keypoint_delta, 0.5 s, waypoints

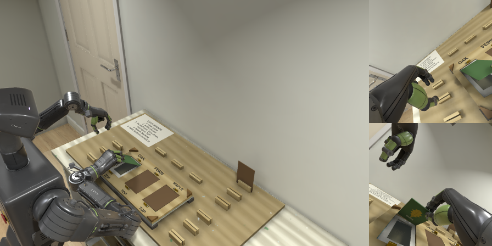R -303 995 1163, 55 58 60, 43 -81 40, 0, tips 15 40 125, 23 54 125, 7 52 126, -10 42 57, -21 41 52. L -405 937 1314, 0 100 1, -75 1 -67, 36, tips 15 -21 124, 24 -73 125, 6 -72 125, -10 -41 66, -21 -39 60. Base. Camera 1977, -1 57 82, 100 2 0

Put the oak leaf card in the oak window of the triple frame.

R493506514510498490509498491t501508497i499497499m499495497r500499499l500500500 L500500501496500497502500503t500500500i500500500m500501500r500500500l500500500 B500500500
